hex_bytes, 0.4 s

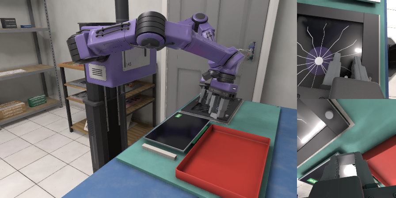R 264 333 748, -21 96 -15, 47 -4 -88, 33. L 266 361 933, -37 79 -49, -80 0 60, 24. Base. Camera 400, 0 35 94, 100 1 0

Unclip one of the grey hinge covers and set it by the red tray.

84F97E8C57BA75B5BCFEC800800800800800800BE7800800800
